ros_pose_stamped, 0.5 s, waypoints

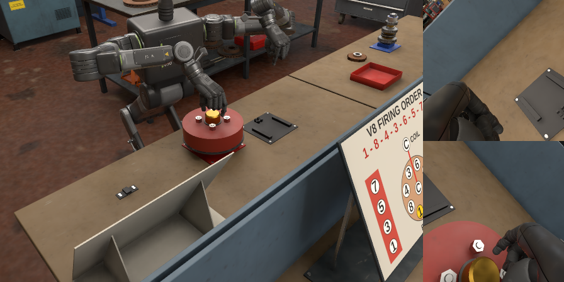R 490 -76 974, 1 0 -100, 91 42 1, 40, tips 15 9 124, 14 84 125, 6 44 74, -10 41 66, -22 39 59. L 420 260 1042, -1 1 -100, -100 -1 1, 0, tips 21 -44 81, 18 -48 125, 6 -44 74, -10 -40 66, -22 -39 60. Base. Camera 1424 -686 1639, -69 44 -58, 56 83 -3
right_pose: {position: {x: 0.4900, y: -0.0758, z: 0.9745}, orientation: {x: 0.539, y: 0.842, z: 0.002, w: 0.004}}
right_gripper: {position: 0.0400}
right_thumb: {thumb_x: 0.0147, thumb_y: 0.0088, thumb_z: 0.1244}
right_index: {index_x: 0.0144, index_y: 0.0839, index_z: 0.1253}
right_middle: {middle_x: 0.0062, middle_y: 0.0435, middle_z: 0.0740}
right_ring: {ring_x: -0.0102, ring_y: 0.0410, ring_z: 0.0656}
right_little: {little_x: -0.0217, little_y: 0.0388, little_z: 0.0589}
left_pose: {position: {x: 0.4202, y: 0.2596, z: 1.0425}, orientation: {x: 0.711, y: -0.703, z: -0.004, w: 0.001}}
left_gripper: {position: 0.0000}
left_thumb: {thumb_x: 0.0211, thumb_y: -0.0444, thumb_z: 0.0807}
left_index: {index_x: 0.0176, index_y: -0.0478, index_z: 0.1246}
left_middle: {middle_x: 0.0058, middle_y: -0.0438, middle_z: 0.0742}
left_ring: {ring_x: -0.0099, ring_y: -0.0403, ring_z: 0.0659}
left_little: {little_x: -0.0221, little_y: -0.0387, little_z: 0.0599}
base: {forward: 0.0000, left: 0.0000, turn_left: 0.000}

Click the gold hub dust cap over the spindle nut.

right_pose: {position: {x: 0.4897, y: -0.0772, z: 0.9749}, orientation: {x: 0.539, y: 0.842, z: 0.001, w: 0.005}}
right_gripper: {position: 0.0399}
right_thumb: {thumb_x: 0.0147, thumb_y: 0.0082, thumb_z: 0.1245}
right_index: {index_x: 0.0144, index_y: 0.0841, index_z: 0.1253}
right_middle: {middle_x: 0.0062, middle_y: 0.0434, middle_z: 0.0733}
right_ring: {ring_x: -0.0102, ring_y: 0.0400, ring_z: 0.0659}
right_little: {little_x: -0.0207, little_y: 0.0388, little_z: 0.0599}
left_pose: {position: {x: 0.4206, y: 0.2597, z: 1.0421}, orientation: {x: 0.711, y: -0.703, z: -0.005, w: 0.001}}
left_thumb: {thumb_x: 0.0217, thumb_y: -0.0446, thumb_z: 0.0808}
left_index: {index_x: 0.0177, index_y: -0.0471, index_z: 0.1246}
left_middle: {middle_x: 0.0058, middle_y: -0.0438, middle_z: 0.0741}
left_ring: {ring_x: -0.0100, ring_y: -0.0399, ring_z: 0.0664}
left_little: {little_x: -0.0221, little_y: -0.0388, little_z: 0.0598}
base: {forward: 0.0001, left: 0.0000, turn_left: 0.000}
